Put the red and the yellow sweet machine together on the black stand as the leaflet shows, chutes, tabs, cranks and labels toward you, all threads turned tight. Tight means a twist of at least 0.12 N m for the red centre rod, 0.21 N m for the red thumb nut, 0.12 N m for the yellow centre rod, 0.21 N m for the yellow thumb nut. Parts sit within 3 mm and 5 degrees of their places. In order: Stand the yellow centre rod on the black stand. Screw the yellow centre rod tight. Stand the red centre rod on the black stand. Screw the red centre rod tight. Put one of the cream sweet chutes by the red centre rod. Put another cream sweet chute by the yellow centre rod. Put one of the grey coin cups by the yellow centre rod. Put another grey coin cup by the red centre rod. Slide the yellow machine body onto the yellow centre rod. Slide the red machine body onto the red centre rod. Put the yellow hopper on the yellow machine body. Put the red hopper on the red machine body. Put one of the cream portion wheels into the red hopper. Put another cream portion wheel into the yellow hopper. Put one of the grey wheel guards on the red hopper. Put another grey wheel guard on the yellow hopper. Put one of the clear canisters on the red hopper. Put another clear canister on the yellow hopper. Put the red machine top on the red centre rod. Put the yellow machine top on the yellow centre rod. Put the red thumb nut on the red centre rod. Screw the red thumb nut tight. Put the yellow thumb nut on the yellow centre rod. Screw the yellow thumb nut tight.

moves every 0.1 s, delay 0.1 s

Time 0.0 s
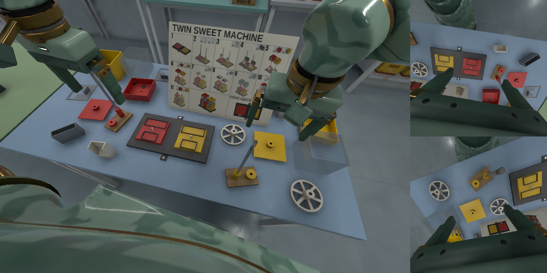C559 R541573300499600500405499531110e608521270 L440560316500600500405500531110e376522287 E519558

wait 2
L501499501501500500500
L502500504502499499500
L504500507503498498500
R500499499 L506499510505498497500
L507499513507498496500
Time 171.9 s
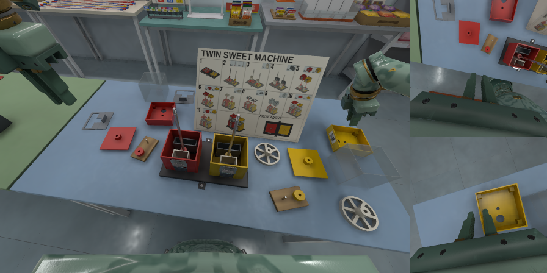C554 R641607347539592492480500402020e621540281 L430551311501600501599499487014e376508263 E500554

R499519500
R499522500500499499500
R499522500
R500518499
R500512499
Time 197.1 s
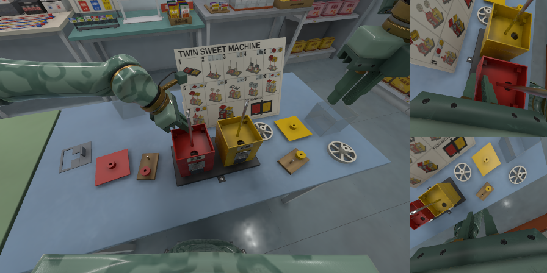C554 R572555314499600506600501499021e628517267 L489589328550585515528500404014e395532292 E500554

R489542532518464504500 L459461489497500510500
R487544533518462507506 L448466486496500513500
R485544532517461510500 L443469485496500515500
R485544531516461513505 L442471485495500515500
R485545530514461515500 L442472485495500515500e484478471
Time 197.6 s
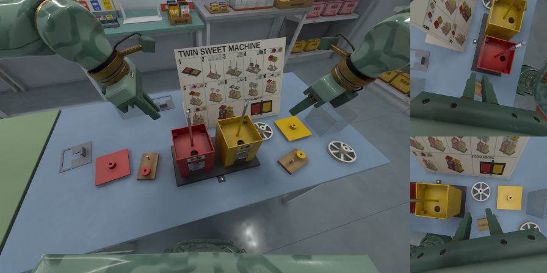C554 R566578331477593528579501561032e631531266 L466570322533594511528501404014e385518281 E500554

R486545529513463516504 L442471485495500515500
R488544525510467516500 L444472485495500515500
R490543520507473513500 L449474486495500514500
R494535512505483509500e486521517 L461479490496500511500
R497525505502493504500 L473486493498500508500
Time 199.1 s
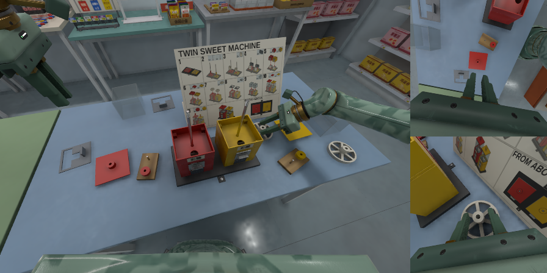C554 R557618347433573513519500598041e622554277 L429551312502600501529500404014e376507262 E500554

hold
R500499500500500500460
hold
hold
R500500499
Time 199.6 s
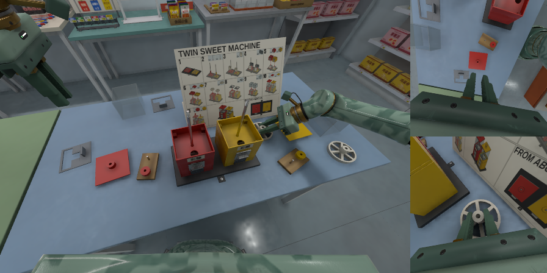C554 R557619347433573513519500598022e621555277 L429551312502600501529500404014e376507262 E500554

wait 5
R501500499
hold
hold
hold
R500487500
R500472500
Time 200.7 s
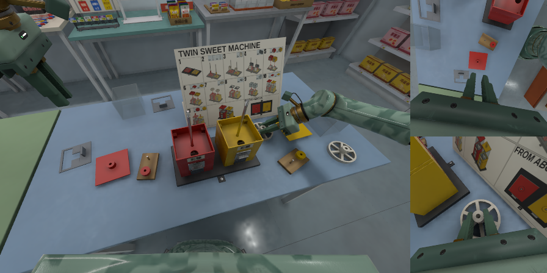C554 R558619347433573514519500598022e622555277 L429551312502600501529500404014e376507262 E500554

R500455499
R500443499
R500436500
R500433500e505472497
R498432498e503472498
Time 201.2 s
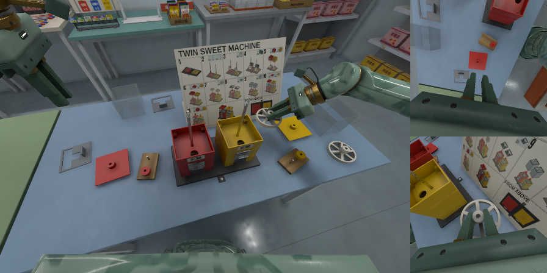C554 R558594347434574514520499598022e626544275 L429551312502600501529500404014e376507262 E500554

R493433496e501475499
R481439490500500501500e499478501
R469446484500501500500
R458457477500501500500
R450466472500501500500
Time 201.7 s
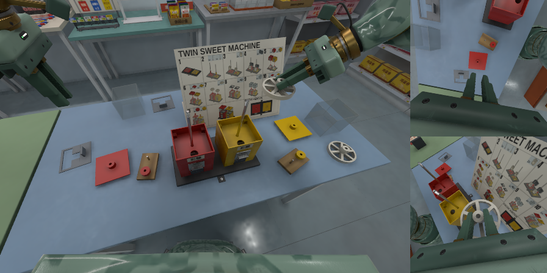C554 R550561343434574514520499598022e626531274 L429551312501600501529500404014e376507262 E500554

R447472471500501500500
R446474471500502501500
R446475470
R446476470500501500500e477478519
R445483471500501500500e471477521
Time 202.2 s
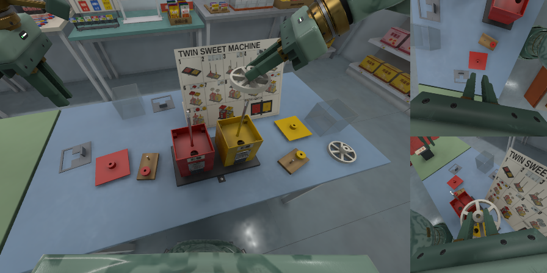C554 R522545327434574516523500597022e618523282 L429551312501600501529500404014e376507262 E500554

R444494473e466482523
R448512478500501501500
R455528485
R470530491
R485524495
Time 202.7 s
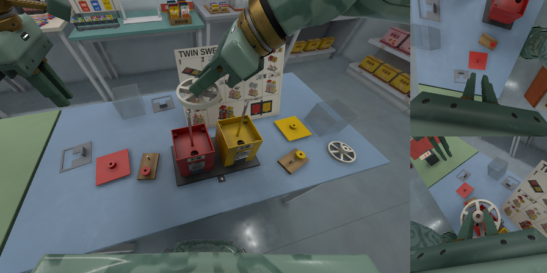C554 R494547314435574517525499597022e601516294 L429552312501600501529500404014e377508262 E500554

R495513498
hold
R500500500
hold
hold
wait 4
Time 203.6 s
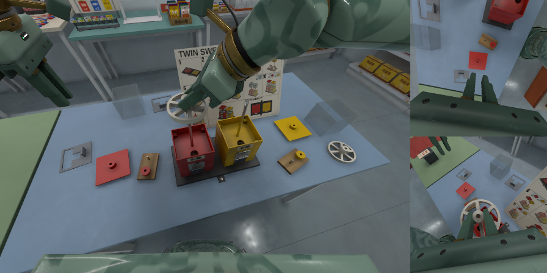C554 R490554313435574517525500597022e598519297 L429551312502600501529500404014e376508262 E500554

R500500500
R500501500
R499502500
R499504500
R500505499
R501505499
R501504499
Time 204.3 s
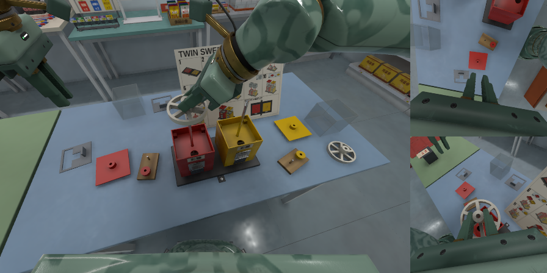C554 R489556313435574517525500597022e597519297 L429551312502600501529500404014e376508262 E500554

R500504499
R500504500
hold
hold
hold
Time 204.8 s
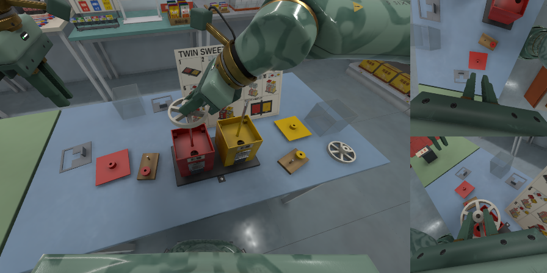C554 R489558313434574517525500597022e598521297 L429551312502600501529500404014e376508262 E500554

R500510499
R500522499
R500530499
R501533499
R501534499e501516502
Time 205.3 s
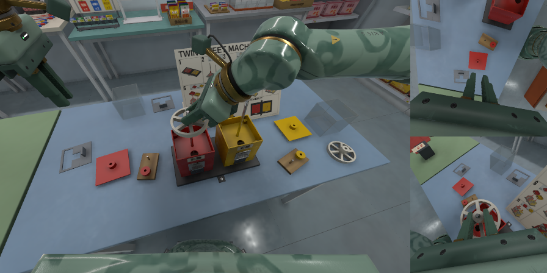C554 R489568313434574517525500597022e598525298 L429551312502600501529500404014e376508262 E500554

R500534499
R500534499
R500534500
R501529499
R501523499
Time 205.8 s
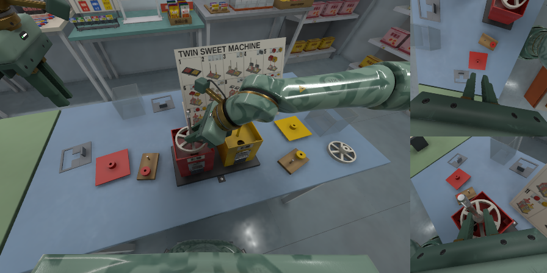C554 R489588313434573517525500597022e597538299 L429551312502600501529500404014e376508262 E500554

R500515500
R500508500
hold
R501501499
hold
hold
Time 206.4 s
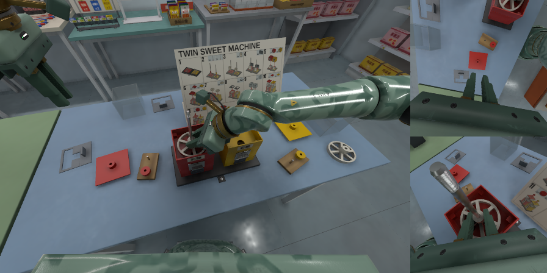C554 R489592314434573517525500597022e597541299 L429551312502600501529500404014e376508262 E500554

R500500500500500500500
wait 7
R500500500500500500512
R500498500
R500487500
R500472499
R500456499
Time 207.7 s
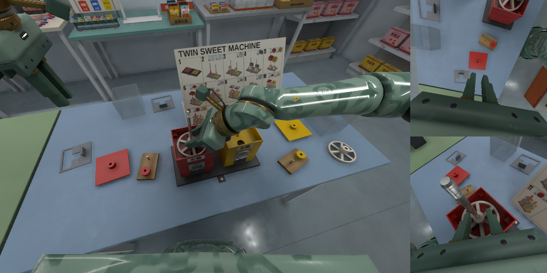C554 R489589314434573517525500597034e597540299 L429551312502600501529500404014e376508262 E500554

R501444499500501500500
R509440498499505497500e505457493
R522445497498512494500
R543469495495523490500
R561496492492532486503
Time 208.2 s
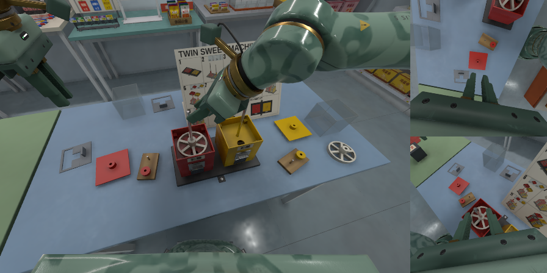C554 R496561313442578524538500593034e600521296 L429551312502600501529500404014e377508262 E500554

R569513491489535485500
R569520490487536486500e522486477
R569522489485537487500e522493478
R569523489484537489500
R568523490483537491500
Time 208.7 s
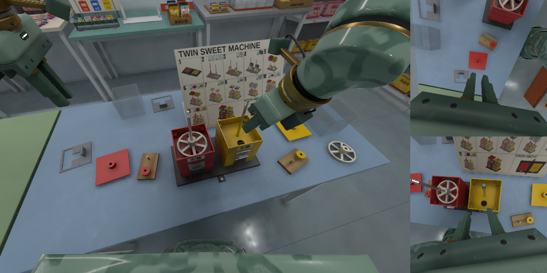C554 R533569308482594529587502549037e613512284 L429551312502600501529500404014e376508262 E500554

R567523491481537493500
R566522494480537496500
R565522496481537499503
R563522500481537502500
R562522503481537504500
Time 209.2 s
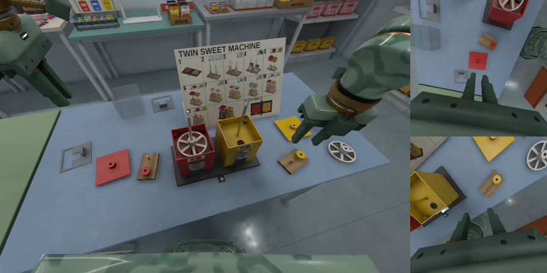C554 R568581305498600500598502483040e629522267 L429551312502600501529500404014e376508262 E500554

R560522507482537506500
R559522510483537508500
R558521514485536510500e506510487
R557521517487536512500e502508495
R556520520490536514500
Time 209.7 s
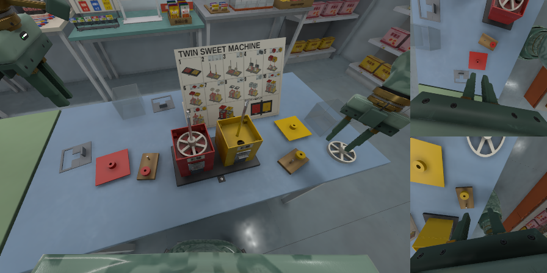C554 R602593313467592477559501419040e636532255 L429551312502600501529500404014e376508262 E500554

R556521521492536515503
R553524520494533514500
R546527518497528512500
R531528512499519508500
R516525505500510503500
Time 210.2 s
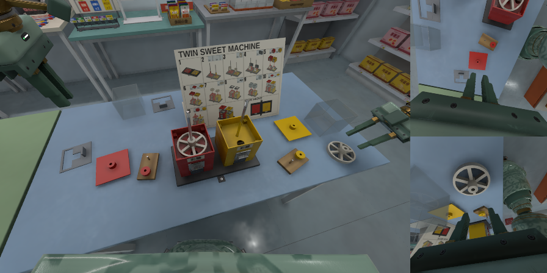C554 R626606323436577495509501400043e632540263 L429552312502600501529500404014e376508262 E500554

R506515501
R502506500500501499500
hold
hold
hold
hold
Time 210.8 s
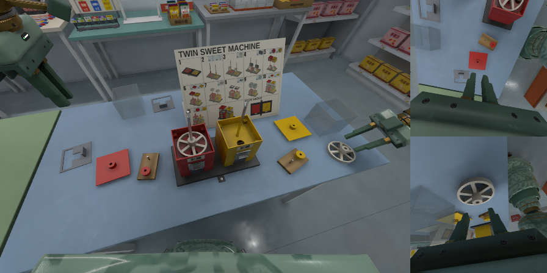C554 R628610323436577497506501400043e632543265 L429552312502600501529500404014e376508262 E500554

R500511498
R500522498
R500523499
R500518500
R500510499500500500500
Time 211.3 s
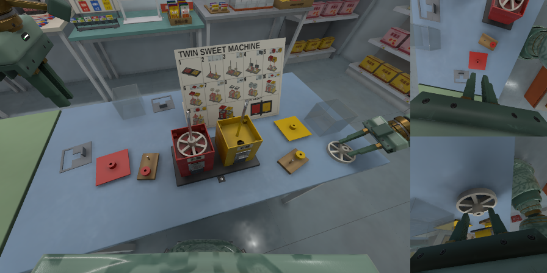C554 R628619323436577497506501400043e630547267 L429552312502600501529500404014e376508262 E500554

hold
hold
R500499500500500500460
R500500500500500500460
R500500500500500500465
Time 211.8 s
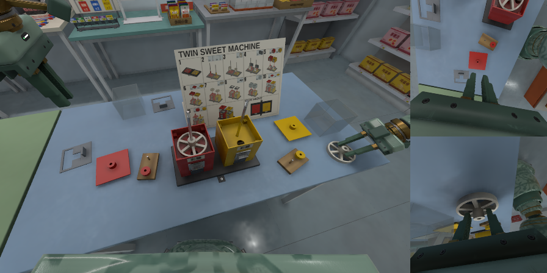C554 R628620323436576497506501400023e629548268 L429552312502600501529500404014e376508262 E500554

hold
R500500499
hold
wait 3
R498488500
R494475500500499500500
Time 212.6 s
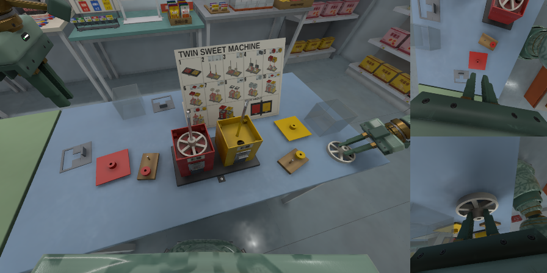C554 R628620323436576497506501400023e629548268 L429552312502600501529500404014e376508262 E500554

R480464500500495500500
R466459500500492501500
R456458502500489501500e505480492
R450460502500488501500e501481500
R448461502499488501500e498485504
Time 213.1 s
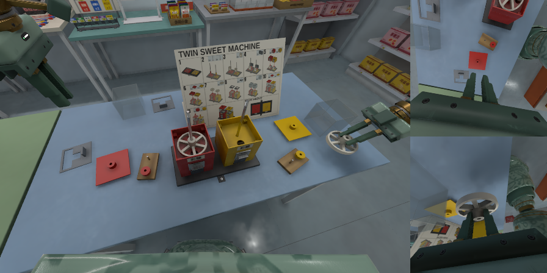C554 R615601323437577490517501401023e634538261 L429551312502600501529500404014e376508263 E500554

R448460501500487501500e495485510
R449461502500487501500e493488513
R448460502500488501500e490485519
R448462502499488500500e487485521
R449461502500487500500e484484523
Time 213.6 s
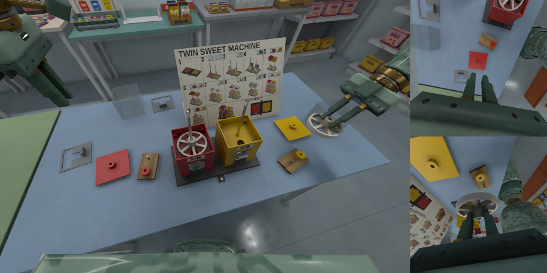C554 R587580324441577476539501408023e631529266 L429551312501600501529500404014e376508262 E500554

R449461502500487501500e480483526
R449461502500488501500e477482527
R449461502500488500500e472481529
R450463502500488500500e469480528
R448465501500489501500e464479528
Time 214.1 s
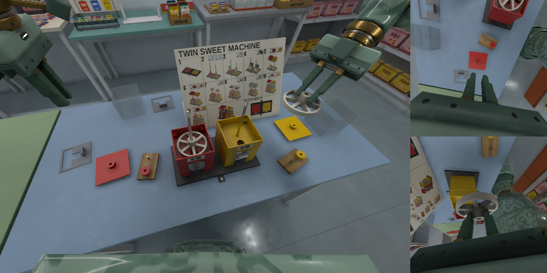C554 R559559325449577462560500420023e619520281 L429551312501600501529500404014e376507262 E500554

R446471499500490501500
R447488495500493500500
R451505490500497500500
R466514492
R482516495
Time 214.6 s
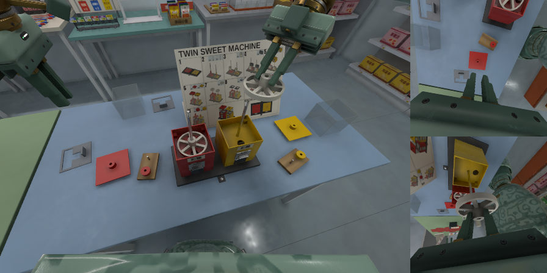C554 R531549323456577454572500430023e602513293 L429551312502600501529500404014e377508262 E500554

R493511497
R499504499500500501500
hold
hold
R500500499
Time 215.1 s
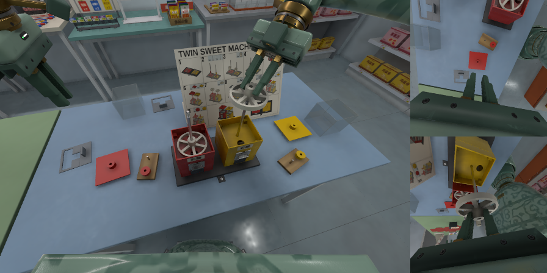C554 R526554322455577454572501430023e601516294 L429551312502600501529500404014e376508262 E500554

R501501499
R501501499
R501503499
R501504499
R500504499
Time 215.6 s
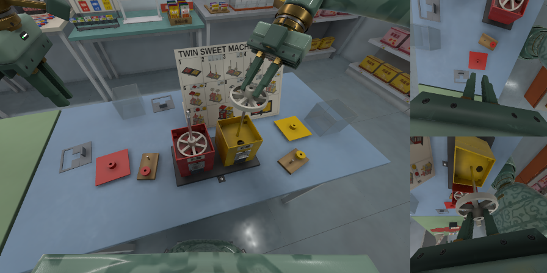C554 R526555322455577454572501430023e601517294 L429551312502600501529500404014e376508262 E500554

R500504499
R500504500
R500504500
hold
hold
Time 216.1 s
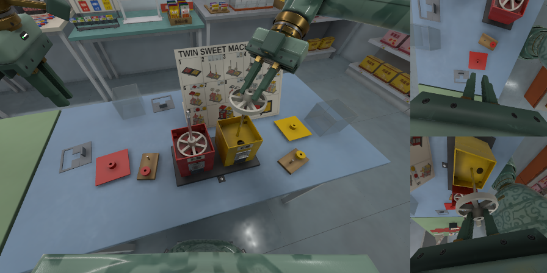C554 R526558322455577454572501430023e601518295 L429551312502600501529500404014e376508262 E500554

hold
hold
R500511499
R500523499
R500530499
R500533499
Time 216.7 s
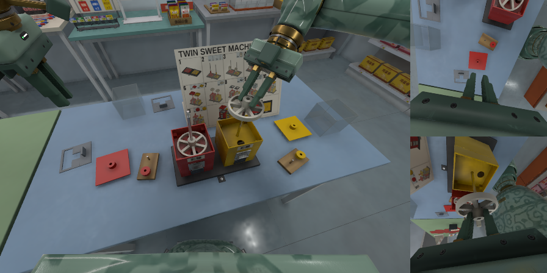C554 R526564322455576454572501430023e602520295 L429551312502600501529500404014e376508262 E500554

R500534499
R500534499
R500534499
R501533500
R501528500
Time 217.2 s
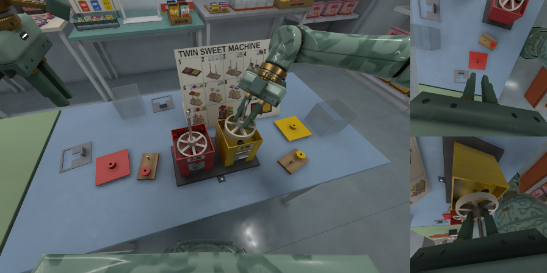C554 R526583322455576454572501430023e602530296 L429551312502600501529500404014e376508262 E500554

R500523499
R500515499e498504502
R500508500
hold
hold
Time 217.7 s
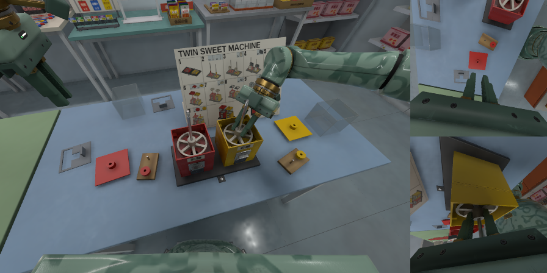C554 R526592322455577454572501430023e602534297 L429551312502600501529500404014e376507262 E500554

hold
R500500499500500500511
R500498499 L498501500500500500504
R500488499 L490508501499499502500
R500475500 L480516503499498505509
R500461500 L469525506498497508500
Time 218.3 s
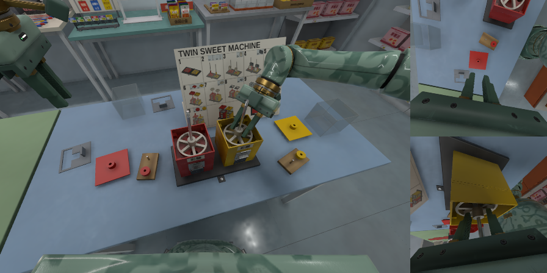C554 R526590321455576454572501430034e602533297 L427553312500600500529500404018e376508262 E500554

R500450499 L460533508497496510510
R500442499 L455538509497496511500
R501439498 L453540510496496512509
R507441497502500498500 L453541510496496513500e497516505
R517446495505500495500 L455543509497496512506e497520506
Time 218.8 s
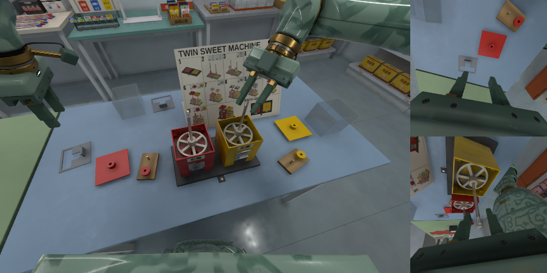C554 R527560321455577455572501430034e603517293 L403573317480598492537500407046e373516262 E500554

R534462490510500490500 L462547507497496510500
R550481486515500485500 L470552506497497508500
R560497485518500482500 L481553504499499505500
R562507485518500481500 L491551502500500503500
R559509485517500481500 L497541501
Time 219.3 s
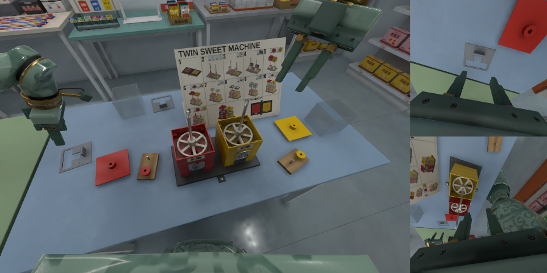C554 R550547315475594478571502430034e618506276 L386601320467593485542500409052e374528268 E500554

R554508487516499483500e525497462 L500528501
R542506490512499487500 L501514500
R528505493508500491500
R514503497504500494500 L500500500
R505501499
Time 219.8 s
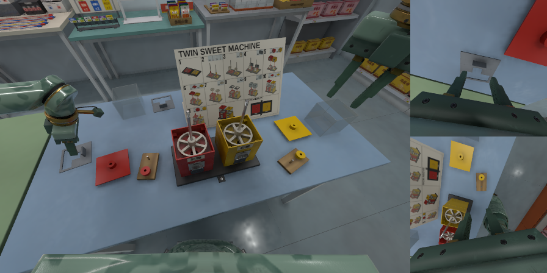C554 R573551310498600501571502430034e627507262 L386612321466593485542501409052e375531270 E500554

hold
hold
hold
hold
L500507501501500500500
L501515502
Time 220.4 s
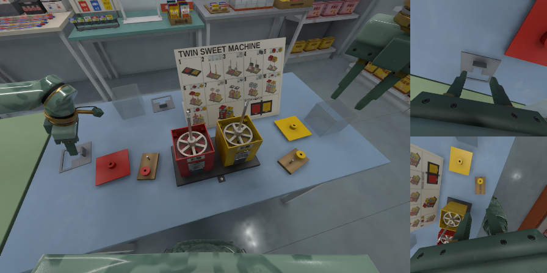C554 R573551310500600501571501430034e627507262 L386612321467593486542501409052e375531270 E500554

L501518501
L501518500
L501515500
L500510500
L500504500501500500500
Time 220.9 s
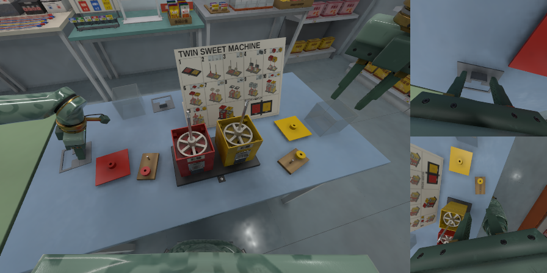C554 R573551310500600501571501430034e627507262 L386621322466593486542501409052e376535273 E500554

L500501499
hold
L500500500500500500460
L500500500500500500460
L500500500500500500460
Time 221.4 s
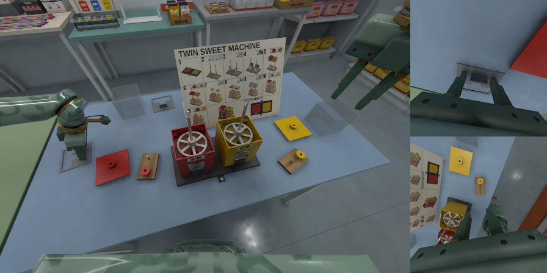C554 R573551310500600501571501430034e627507262 L386622322466593486542502409038e376536273 E500554

L500500499500500500490
L500500499500500500490
L500500500500500500490
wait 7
L501500499
hold
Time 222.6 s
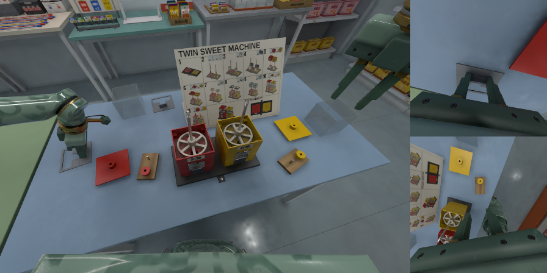C554 R573551310500600501571501430034e627507262 L386622322466593486542501409035e376536273 E500554

hold
hold
L499487500
L500472500
L504456499500502500500
L510447498499505500500
